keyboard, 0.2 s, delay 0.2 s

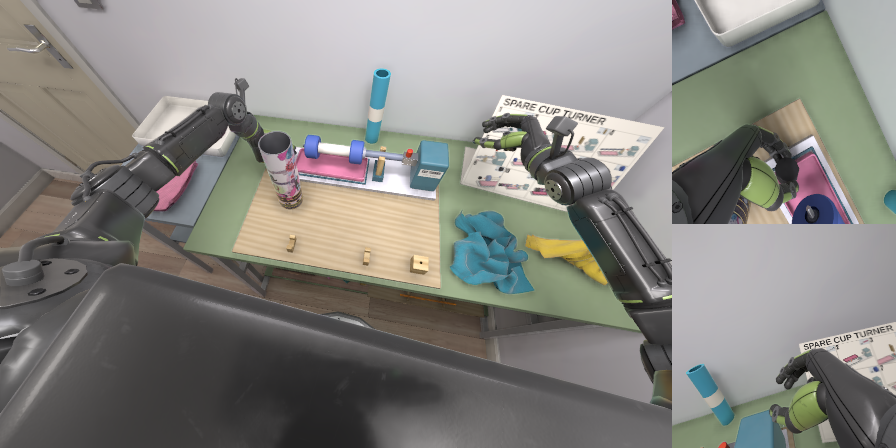R 349 408 458, -58 55 60, 61 -19 77, 29, tips 15 25 125, 24 68 126, 6 69 125, -10 41 66, -21 39 59. L -148 563 558, 82 55 13, 57 -81 -17, 30, tips 16 -25 124, 24 -69 125, 6 -70 125, -10 -43 56, -22 -42 51. Base. Head 14 62. Camera 1399, 0 88 47, 100 0 0

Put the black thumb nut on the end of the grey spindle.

L> d3 r4 k6 q4 l3 x15
